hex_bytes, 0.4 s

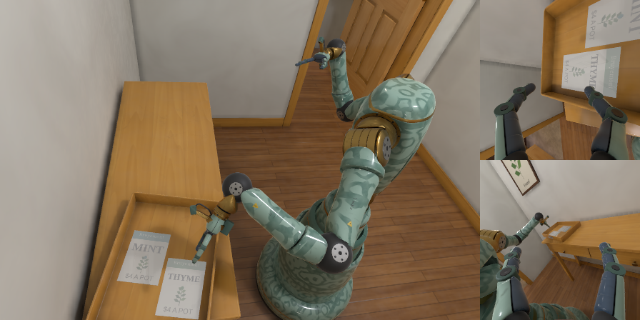R 297 493 932, -67 7 -74, -67 36 65, 83, tips 0 -50 96, 0 49 97. L -18 645 316, -44 68 -59, 4 67 74, 55, tips 0 33 97, 0 -33 97. Camera 779, 9 72 69, 99 -12 0

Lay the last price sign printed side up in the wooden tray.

8008008018008008000008008008008008008007F77E27F880080080055D800800800800800800
